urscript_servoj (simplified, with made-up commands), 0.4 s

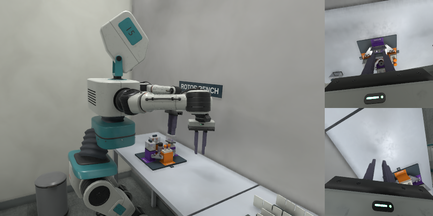R joints 108 67 -113 117 -87 82 -9, 397 -314 822, 0 0 -100, -84 54 0, 25. L joints 91 8 -88 88 -82 89 -99, 399 -48 849, -12 -7 -99, 1 -100 7, 28. Torso joints 264. Base. Camera -306 -1068 1232, 52 84 -18, 85 -52 3
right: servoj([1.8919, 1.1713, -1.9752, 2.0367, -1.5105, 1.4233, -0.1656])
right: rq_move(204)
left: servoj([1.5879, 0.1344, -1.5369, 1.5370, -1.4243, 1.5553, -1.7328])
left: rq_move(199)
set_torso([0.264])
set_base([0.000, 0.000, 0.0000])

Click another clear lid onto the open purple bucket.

left: servoj([1.5778, 0.1396, -1.5469, 1.5496, -1.4418, 1.5397, -1.7283])
left: rq_move(219)
